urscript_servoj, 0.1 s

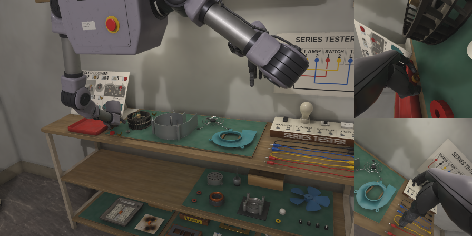R joints -24 56 140 26 -69 43, 380 -360 335, 0 0 -100, 100 0 0, 96, tips 15 -12 123, 26 105 124, 5 106 125, -16 106 122, -40 102 103. L joints -6 9 61 -65 -32 55, 399 445 20, -3 57 -82, -98 -19 -10, 23, tips 15 -20 124, 23 -72 126, 5 -44 75, -11 -40 66, -27 -38 59. Torso joints 650. Base. Camera -780 -589 667, 82 42 -38, 43 -90 -8
servoj([-0.4204, 0.9812, 2.4400, 0.4459, -1.2045, 0.7457]) # right
rq_move(0) # right
set_thumb([0.015, -0.012, 0.123]) # right
set_index([0.026, 0.105, 0.124]) # right
set_middle([0.005, 0.106, 0.125]) # right
set_ring([-0.016, 0.106, 0.122]) # right
set_little([-0.040, 0.102, 0.103]) # right
servoj([-0.1124, 0.1623, 1.0597, -1.1282, -0.5557, 0.9673]) # left
rq_move(194) # left
set_thumb([0.015, -0.020, 0.124]) # left
set_index([0.023, -0.072, 0.126]) # left
set_middle([0.005, -0.044, 0.075]) # left
set_ring([-0.011, -0.040, 0.066]) # left
set_little([-0.027, -0.038, 0.059]) # left
set_torso([0.650])
set_base([0.000, 0.000, 0.0000])

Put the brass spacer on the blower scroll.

servoj([-0.1105, 0.1633, 1.0512, -1.1348, -0.5513, 0.9780]) # left
rq_move(195) # left
set_middle([0.005, -0.043, 0.075]) # left
set_ring([-0.011, -0.041, 0.066]) # left
